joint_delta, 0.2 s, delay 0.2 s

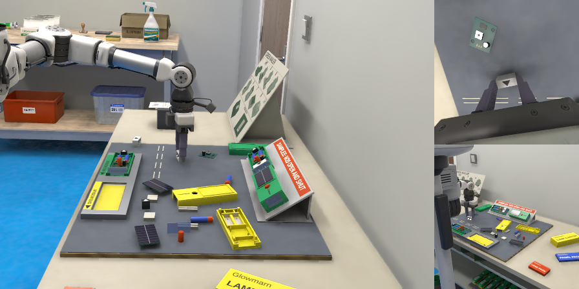R joints -86 95 100 96 86 79 -23, 654 334 863, 0 0 -100, 23 -97 0, 39. Torso joints 648. Base. Camera 671 -965 1346, 6 94 -33, 100 -5 5

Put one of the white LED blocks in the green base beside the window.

R476527462540474530379496
